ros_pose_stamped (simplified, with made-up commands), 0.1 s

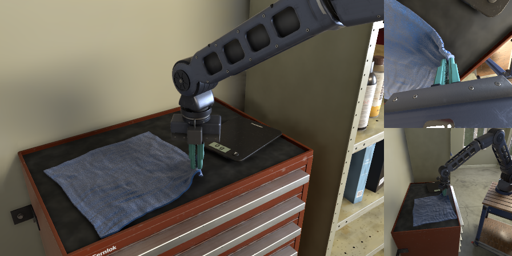R 612 555 1006, 0 0 -100, -5 -100 0, 5. Camera -139 513 1496, 88 6 -46, 6 -100 -2
pose: {position: {x: 0.6122, y: 0.5546, z: 1.0059}, orientation: {x: -1.000, y: 0.025, z: 0.000, w: 0.002}}
gripper: {position: 0.0052}

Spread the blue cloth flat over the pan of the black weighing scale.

pose: {position: {x: 0.6130, y: 0.5793, z: 1.0613}, orientation: {x: -1.000, y: 0.025, z: 0.000, w: 0.002}}
gripper: {position: 0.0059}
